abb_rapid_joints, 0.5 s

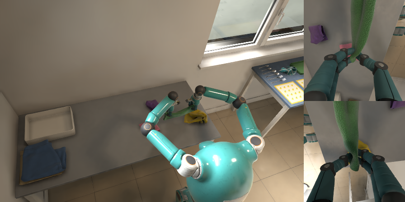R joints 96 40 -65 84 87 -96 63, 517 -66 245, 13 -1 -99, 99 2 13, 1, tips 0 -12 146, 12 6 147, -12 6 147. L joints 89 51 -60 91 -94 98 -121, 515 151 245, 13 1 -99, -99 -2 -13, 0, tips 0 10 145, 12 -6 147, -12 -5 147. Torso joints 486. Base. Camera -375 673 1567, 60 -26 -76, -32 -94 7
T_ROB_R: MoveAbsJ [95.6,39.6,-65.3,84.3,87.1,-96.1,63.1], vmax, fine, tool0;
T_ROB_R: g_MoveTo 1.3;
T_ROB_R: Set_thumb [0.0,-12.1,145.6];
T_ROB_R: Set_index [11.5,6.2,147.0];
T_ROB_R: Set_middle [-11.5,6.4,147.0];
T_ROB_L: MoveAbsJ [89.0,50.8,-60.0,91.2,-93.7,98.1,-120.6], vmax, fine, tool0;
T_ROB_L: g_MoveTo 0.0;
T_ROB_L: Set_thumb [0.0,10.4,145.2];
T_ROB_L: Set_index [11.5,-5.8,146.8];
T_ROB_L: Set_middle [-11.5,-5.2,146.8];
Set_torso [486.1];
Set_base [0.0,0.0,0.0];

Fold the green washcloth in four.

T_ROB_R: MoveAbsJ [97.2,38.3,-65.0,79.1,86.9,-96.6,59.6], vmax, fine, tool0;
T_ROB_R: g_MoveTo 0.0;
T_ROB_R: Set_thumb [0.0,19.0,126.6];
T_ROB_R: Set_index [11.5,-18.4,133.4];
T_ROB_R: Set_middle [-11.5,-18.3,133.3];
T_ROB_L: MoveAbsJ [90.9,49.7,-60.0,87.1,-94.1,98.4,-123.1], vmax, fine, tool0;
T_ROB_L: Set_thumb [0.0,-18.9,127.1];
T_ROB_L: Set_index [11.5,17.7,133.2];
T_ROB_L: Set_middle [-11.5,19.1,133.1];
Set_base [0.1,0.0,0.0];
